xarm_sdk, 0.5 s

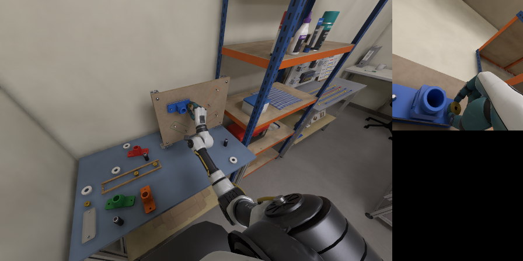R 643 -336 1145, 100 -1 0, 0 -31 95, 10, tips 15 30 124, 15 65 125, 7 45 64, -11 43 57, -22 42 51. Base. Head -30 42. Camera 66 -45 1544, 64 -37 -67, -50 -87 0
arm.set_servo_cartesian([642.8, -336.5, 1144.7, 89.9, -18.1, 89.7])
arm.set_gripper_position(87)
arm.move_thumb(15.3, 30.3, 124.5)
arm.move_index(15.2, 65.3, 125.1)
arm.move_middle(6.8, 44.8, 63.7)
arm.move_ring(-10.5, 42.9, 56.9)
arm.move_little(-22.1, 42.1, 51.4)
base.move(0.0, 0.0, 0.0)
head.move(-29.9, 41.9)

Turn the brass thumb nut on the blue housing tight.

arm.set_servo_cartesian([642.6, -336.6, 1145.1, 89.8, -18.0, 89.7])
arm.set_gripper_position(73)
arm.move_thumb(-1.2, 32.4, 124.5)
arm.move_index(31.6, 63.3, 125.2)
arm.move_middle(6.8, 44.7, 68.4)
arm.move_ring(-10.4, 42.1, 61.0)
arm.move_little(-21.1, 41.2, 55.3)
base.move(0.1, 0.0, 0.0)
